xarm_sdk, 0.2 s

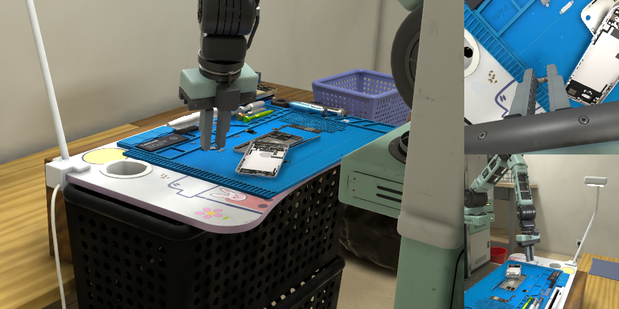R 688 -319 52, 19 -14 -97, -47 -88 3, 15. Camera -27 608 449, 55 -76 -34, -80 -60 3
arm.set_servo_cartesian([687.8, -319.1, 52.4, 178.2, -13.5, -27.8])
arm.set_gripper_position(117)

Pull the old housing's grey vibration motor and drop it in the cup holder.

arm.set_servo_cartesian([706.7, -304.7, 52.9, 183.2, -17.3, -38.4])
arm.set_gripper_position(74)
